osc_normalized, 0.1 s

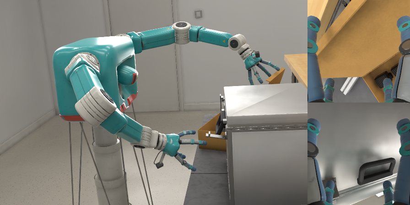R 412 -240 184, 79 46 -42, -3 71 71, 126, tips 0 -73 123, 72 0 123, 0 72 123, -72 0 123. L 708 307 327, 58 -19 -79, -32 -95 0, 126, tips 0 73 123, 73 0 123, 0 -73 123, -73 0 123. Camera 582 -1704 752, -20 95 -25, 98 18 -8

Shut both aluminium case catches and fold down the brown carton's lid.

[0.030, 0.001, 0.035, 0.000, 0.000, 0.000, -1.00, 0.000, 0.000, 0.000, 0.000, 0.000, 0.000, 0.000, 0.000, 0.000, 0.000, 0.000, 0.000, 0.000, 0.000, 0.000, 0.000, 0.000, 0.000, -1.00, 0.000, 0.000, 0.000, 0.000, 0.000, 0.000, 0.000, 0.000, 0.000, 0.000, 0.000, 0.000]
